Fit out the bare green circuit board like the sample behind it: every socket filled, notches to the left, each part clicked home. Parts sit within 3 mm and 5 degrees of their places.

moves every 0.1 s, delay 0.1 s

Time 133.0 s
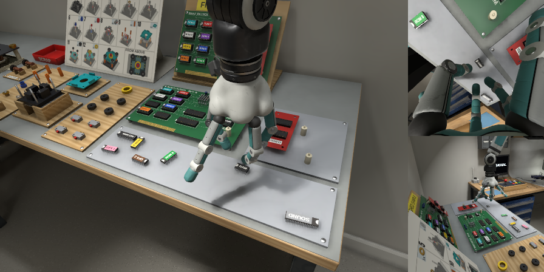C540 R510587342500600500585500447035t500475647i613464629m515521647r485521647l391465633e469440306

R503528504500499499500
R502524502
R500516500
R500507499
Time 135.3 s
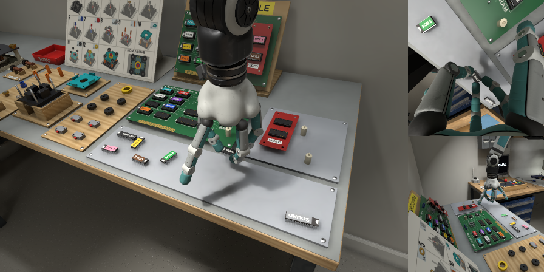C540 R504586347500600500587500451024t500481646i599468640m512516646r488516646l400468640e465438308

R500501563500496500500i493502504l506502503
R505499561500497500500t500507497i493502504l504501502
R510499559l504501502
R513502554i496501502l504501502
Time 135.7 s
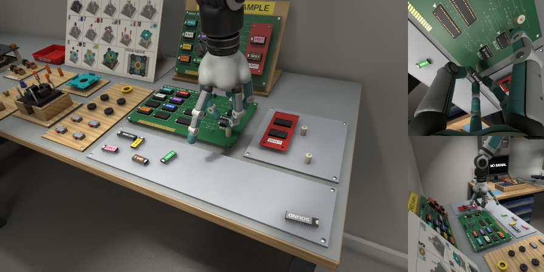C540 R507586375500600499589500455024t500481646i591471644m512516646r488516646l406470643e464449321

R513508546
R509513531
R504516514l502501501
R501513502
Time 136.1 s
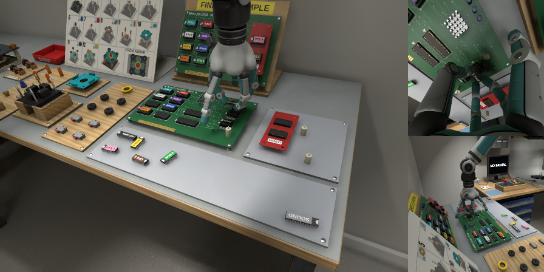C540 R511592390500600499589500455024t500481646i590471645m512516646r488516646l410471645e466461328

hold
hold
hold
hold
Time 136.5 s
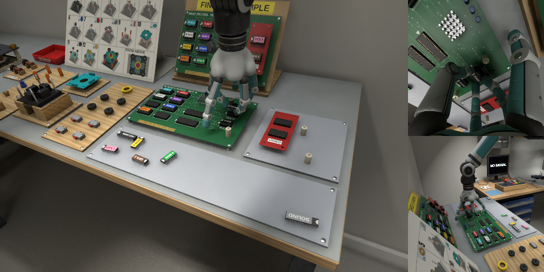C540 R511593389500600500589500455024t500481646i589471645m512516646r488516646l411471645e466462328

hold
R501500498500499500500
hold
R501501498501499500500
R500502498
R500503498500500500500
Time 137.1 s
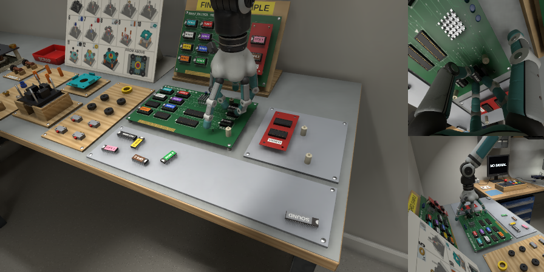C540 R511594389500600500590500456024t500481646i589471645m512516646r488516646l411471645e467463328

R500504499
R500503499
R500502499
Rm494496497r506495497
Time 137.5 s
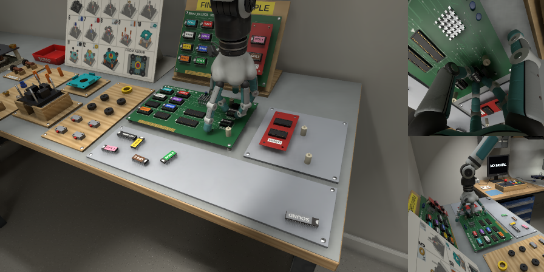C540 R511596389500600500590500456024t500480646i589471645m512516646r488516646l411471645e467464328

hold
hold
hold
hold
R500499499
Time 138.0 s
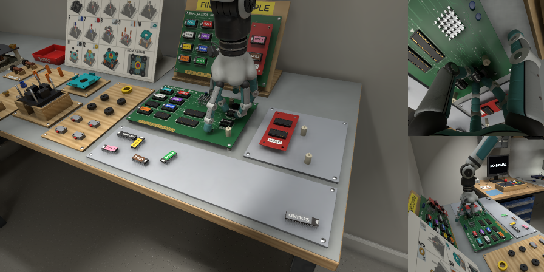C540 R511596389500600500590500456024t500480646i589471645m512516646r488516646l411471645e467464329

hold
hold
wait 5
Rt500505498m497497498r505497497
Rt500501499m499499499r501499499
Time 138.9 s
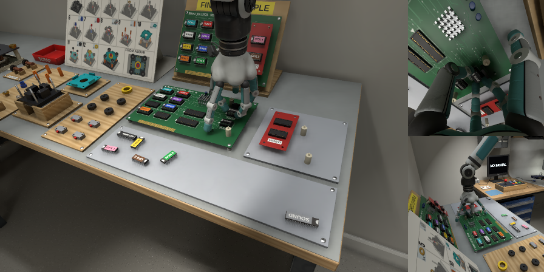C540 R511596389500600500590500456024t500480646i589471645m512517646r488516646l411471645e467464329

R500500499t500499500m500501500r500501500
Rr499500500
Rt500499500m500501500r499501500
Rm501501500
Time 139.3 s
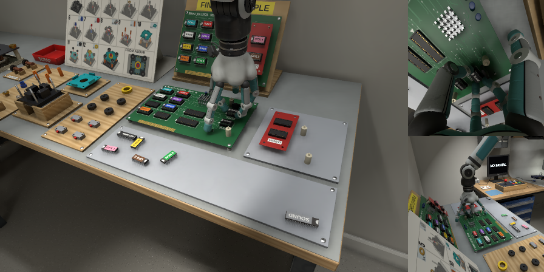C540 R511596389500600500590500456027t500479646i589471645m513518646r487517646l411471645e467464329

Rt500497500m502503500r498503500
Rr498503500
R500499498
Rt500499500i511497494l489497494
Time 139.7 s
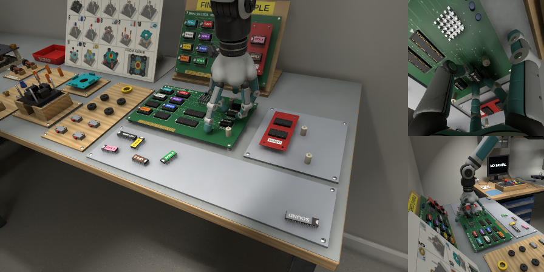C540 R511596389500600500590500456033t500476646i589471645m514520646r485520646l411471645e467464329

Rt500499500i515495491l487496492
R500496499t500499500i518494488r500501500l484495489
R500494499i512496491l488496491
R500492499t500499500i509497493l490496492
